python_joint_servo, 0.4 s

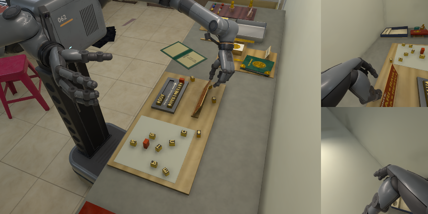R joints -38 95 63 140 -143 59 -21, 515 -279 522, 89 43 -13, 44 -90 4, 96, tips 17 -13 122, 29 106 123, 6 107 125, -18 107 121. L joints 42 62 -43 86 100 -60 -9, 605 242 142, -30 -27 -92, -80 59 9, 19, tips 16 -22 123, 26 -71 125, 6 -44 75, -13 -40 67. Torso joints 713. Camera 864 -556 849, -39 56 -73, 85 53 -5
right.servo_j([-0.668, 1.657, 1.096, 2.441, -2.501, 1.038, -0.367])
right.gripper.move(0.096)
right.move_thumb(0.017, -0.013, 0.122)
right.move_index(0.029, 0.106, 0.123)
right.move_middle(0.006, 0.107, 0.125)
right.move_ring(-0.018, 0.107, 0.121)
left.servo_j([0.725, 1.075, -0.746, 1.509, 1.738, -1.044, -0.151])
left.gripper.move(0.019)
left.move_thumb(0.016, -0.022, 0.123)
left.move_index(0.026, -0.071, 0.125)
left.move_middle(0.006, -0.044, 0.075)
left.move_ring(-0.013, -0.040, 0.067)
torso.move(0.713)

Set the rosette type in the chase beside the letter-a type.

right.servo_j([-0.669, 1.657, 1.096, 2.441, -2.502, 1.037, -0.366])
left.servo_j([0.751, 0.902, -0.768, 1.226, 1.746, -1.081, -0.390])
left.move_index(0.026, -0.071, 0.124)
left.move_ring(-0.013, -0.040, 0.066)
